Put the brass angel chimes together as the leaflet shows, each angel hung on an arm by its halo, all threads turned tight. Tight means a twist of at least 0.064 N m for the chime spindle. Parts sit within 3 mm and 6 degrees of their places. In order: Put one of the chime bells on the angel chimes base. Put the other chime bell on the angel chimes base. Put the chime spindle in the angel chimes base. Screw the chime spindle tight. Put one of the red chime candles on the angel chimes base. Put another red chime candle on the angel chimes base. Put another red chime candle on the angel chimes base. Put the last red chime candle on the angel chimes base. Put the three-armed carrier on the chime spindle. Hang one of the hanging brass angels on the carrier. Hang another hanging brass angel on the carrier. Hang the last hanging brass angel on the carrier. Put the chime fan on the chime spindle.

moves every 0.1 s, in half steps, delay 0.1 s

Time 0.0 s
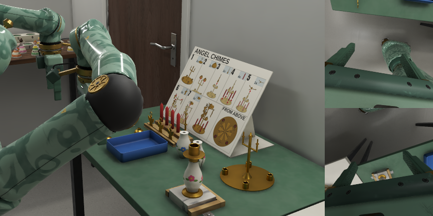C520 R461604487500600500462499592110e479560418 L417612580500600500539500408110e344549578

hold
B501501500
B502503501
R500500500 L500500500 B505506502
B508509503
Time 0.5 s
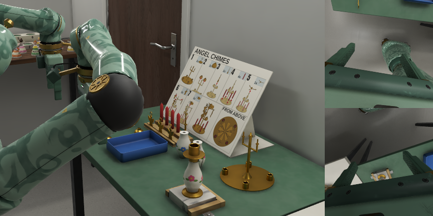C520 R462604488500600501462499592110e480560419 L417612581500600500540500408110e344549578

B510513504
B512516505
B514518506
B516521507
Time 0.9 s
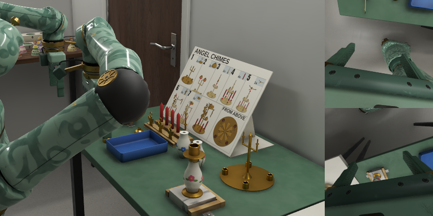C520 R464604499500600500460499592110e483560430 L417612591500600500541500409110e345549587

B518524507
B520526508
B521528509
B522529509
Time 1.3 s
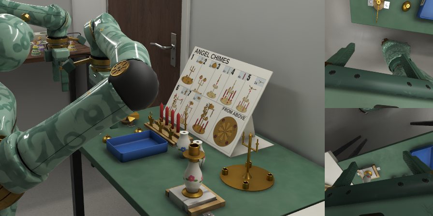C520 R466604512500600501458499591110e486560442 L417612604500600500543500410110e345549596

L498500501 B523530510
B525532510
B526533510
B526534511
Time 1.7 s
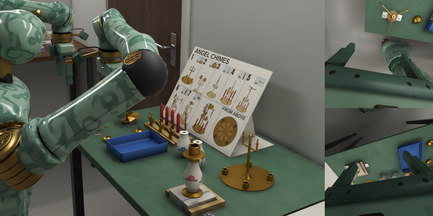C520 R468604532500600500456499590110e490560461 L417612622500600500546500411110e345549612

B525533511
B525533510
B525533510
B525532510
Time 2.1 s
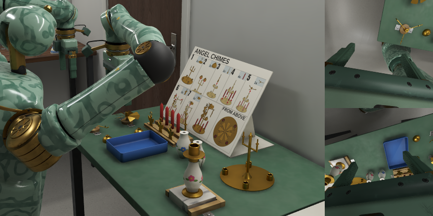C520 R470604553500600500453499588110e495560483 L416612641500600500548500413110e345549629

B524531510
B522529509
R497498499 B521527509
B520526508
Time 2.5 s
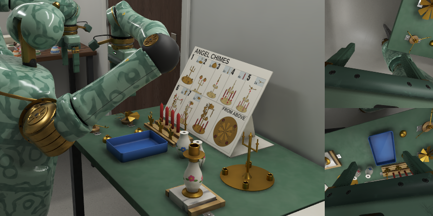C520 R472604572500600500450500587110e498560504 L415612659500600500551500414110e344549645

B518524507
B516521507
B514518506
B512515505
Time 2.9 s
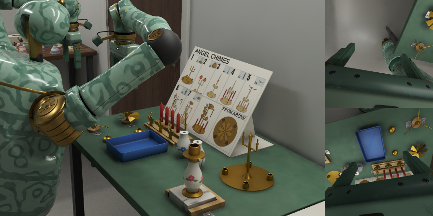C520 R472604587500600500449500586110e500560520 L414612672500600500553500415110e343549657

B510513504
B507510503
B505506502
B503503501
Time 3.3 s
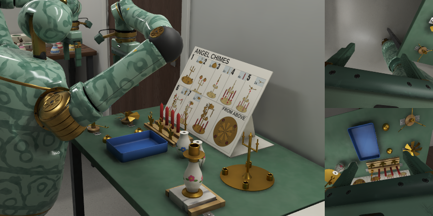C520 R472604594500600500448500585110e501560528 L413612679500600500554500416110e342549664

hold
hold
hold
R501508504500504500460
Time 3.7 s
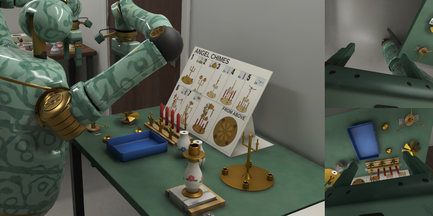C520 R473604595500600500447500585110e502560530 L413612679500600500554500416110e342549665

R505520509500510500460
R507530514499516498460
R507540519499520498460
R511550524500524500468
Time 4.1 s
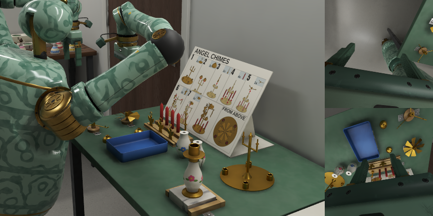C520 R474609597500600500455500589038e502562531 L413612679500600500554500416110e342549665

R515560529501530502500
R516566531500532500500
R514566531502532499500
R514566531502532499500
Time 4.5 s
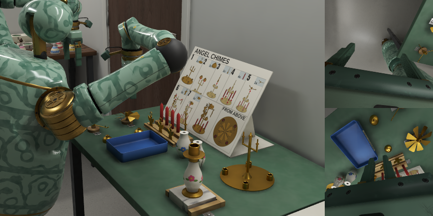C520 R477624604500600500479500598021e506571538 L413612679500600500554500416110e342549665

R515564529502532499500
R512560527502530499500
R511556524502528499500
R509546520502524499500
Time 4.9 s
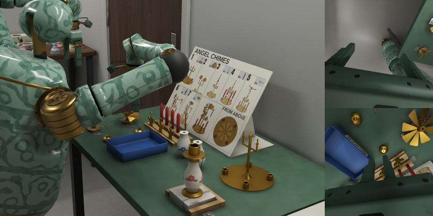C520 R480638610500600500502500600021e507579544 L413612679500600500554500416110e342549665

R507536514500518500500
R503524509500512500500
R501516504
R500506500502502499500
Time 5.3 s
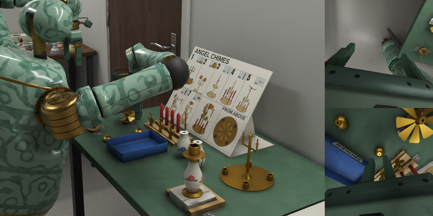C520 R482644613500600499512501599021e508583546 L413612679500600500554500416110e342549665

hold
hold
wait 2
R500514500
R502530499
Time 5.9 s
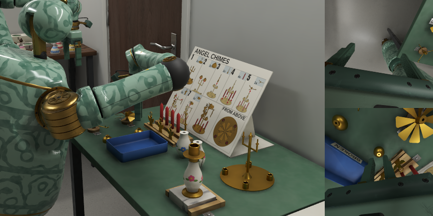C520 R482644613500600500512500599021e508584546 L413612679500600500554500416110e342549665

R502540499
R500540500
R498530501
R499516498
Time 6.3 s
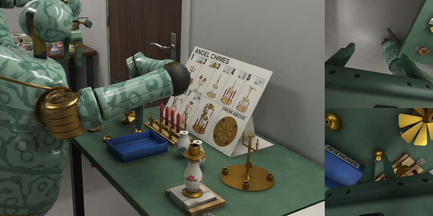C520 R482653613500600500512500599021e509589547 L413612679500600500554500416110e342549665

hold
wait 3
R500500500500500500480
hold
hold
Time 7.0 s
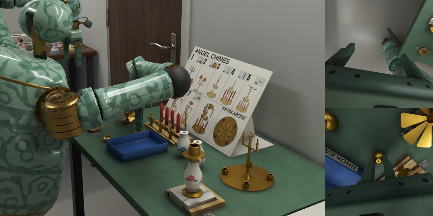C520 R482654613500600500512500599021e509589547 L413612679500600500554500416110e342549665

hold
hold
hold
hold
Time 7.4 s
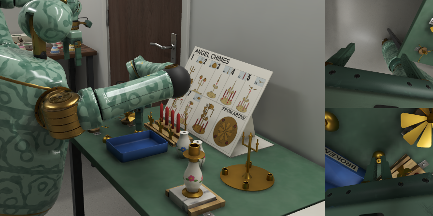C520 R482654613500600500512500599011e509589547 L413612679500600500554500416110e342549665

hold
R499486498
R499472498500502500500
R506456493500510500500
R516446486500520500500
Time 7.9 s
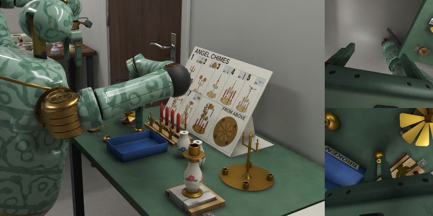C520 R482650613500600500514500599011e509586545 L413612679500600500554500416110e342549665

R530442472500528500500
R544442458500532500500
R555442448500536500500
R560448444497538499500
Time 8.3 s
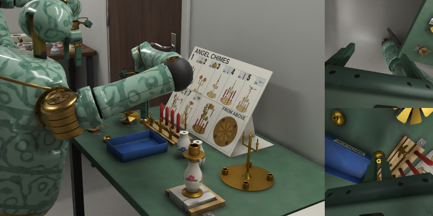C520 R490638606500600501535499594011e511580534 L413612679500600500554500416110e342549665

R561454441497538499500
R565456440500538500500
R567460439500538500500
R568464437497536499500
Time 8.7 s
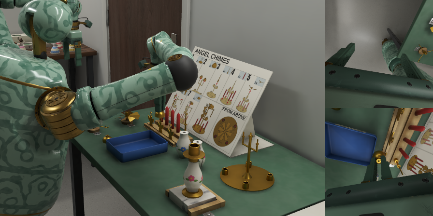C520 R502629594500600501557499582011e511577523 L413612679500600500554500416110e342549665

R568466437497536499500
R571466438499538498500
R570468436499538498500
R570470436497538499500
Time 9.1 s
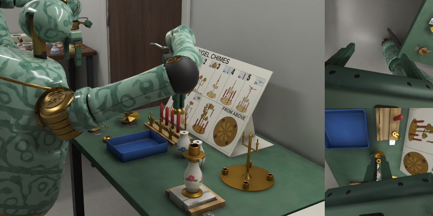C520 R519621579500600501580499560011e510574506 L413612679500600500554500416110e342549665

R570472436498538501500
R570474436499538498500
R572476435499536498500
R572476435499536498500
